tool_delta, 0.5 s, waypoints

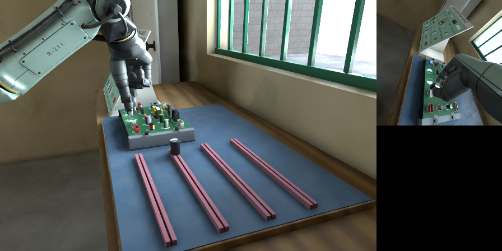R -144 183 670, 1 100 4, 11 -4 99, 8, tips 19 36 149, 21 73 150, 8 53 78, -13 50 69. Base. Camera 291, -1 35 94, 100 2 0

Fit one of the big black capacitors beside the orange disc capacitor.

R512531522499503461492t500505499i501495498m500500500r500500500 B500500500
